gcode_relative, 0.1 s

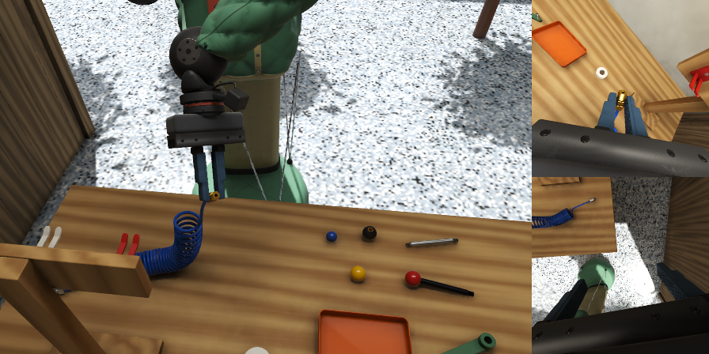R 556 -490 493, 0 0 -100, 0 -100 0, 110. L 775 -45 301, 68 5 -73, 36 -89 28, 15. Camera 1192 23 787, -67 3 -74, 5 100 0

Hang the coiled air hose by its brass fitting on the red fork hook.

T1 G91 G1 X0.2 Y0.3 Z0.0
T2 G91 G1 X4.1 Y-8.5 Z9.7 A2.0 B-1.9 C-3.1 S0.3
